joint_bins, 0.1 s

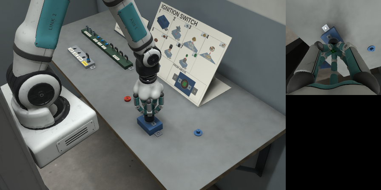R joints 11 22 137 5 22 81, 404 -60 85, -1 3 -100, -13 -99 -3, 9, tips 0 -13 145, 12 -3 145, 6 11 145, -4 11 145, -11 -2 145. Torso joints 721. Base. Camera -159 -693 891, 49 58 -65, 72 -69 -6

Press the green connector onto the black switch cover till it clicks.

128 128 128 128 128 128 71 128 128 128 128 128 128 128 128 128 128 128 128 128 128 128 128 128 128 128
